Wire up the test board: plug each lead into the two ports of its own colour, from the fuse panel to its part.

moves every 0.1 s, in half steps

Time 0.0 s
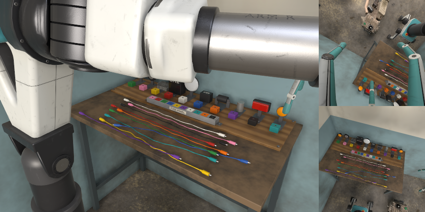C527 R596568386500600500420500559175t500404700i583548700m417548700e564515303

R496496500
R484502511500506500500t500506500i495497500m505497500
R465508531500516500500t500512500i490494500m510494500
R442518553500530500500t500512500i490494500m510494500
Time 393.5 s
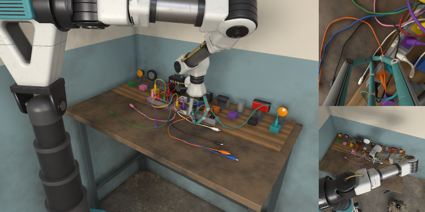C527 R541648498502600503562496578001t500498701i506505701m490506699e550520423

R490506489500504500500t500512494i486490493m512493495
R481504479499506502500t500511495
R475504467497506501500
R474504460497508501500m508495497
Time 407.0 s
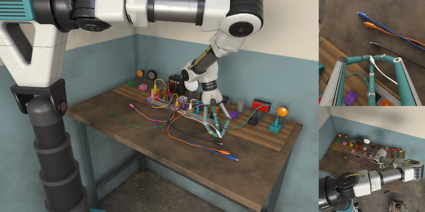C527 R563647470523596483423529557009t500488698i508505698m491505698e549517412

R500504496
hold
hold
Rt500504499i494496498m506496498
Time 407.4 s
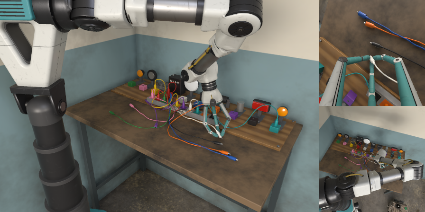C527 R563647470524596483423529557009t500488698i508505698m491505698e550517412

Rt500501500i498499500m502499500
Rt500499500i501500500m499500500
Rt500498500i501500500m499500500
Rt500497500i502500499m498500499
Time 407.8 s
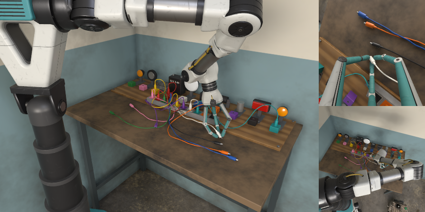C527 R563647470523596483423529557013t500486698i510506699m490506699e550518413

Rt500497500i502501500m498501500
Rt500493500i507504500m493504500
Rt500491501i509505501m491505501
hold
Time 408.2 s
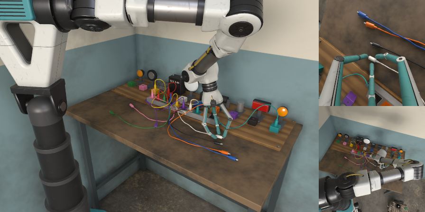C527 R563648470523596483423529556030t500477699i518511699m482510699e550518412

Rt500497501i504502501
Ri502501500m498501500
R498492499
R498486499
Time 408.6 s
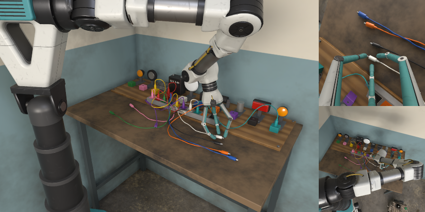C527 R563647470523596483423529556035t500476699i521512699m479512699e550517412

R496480498
R496474498t500503500i498498500m502499500
R496470500t500505500i496498500m504498500
R492468503
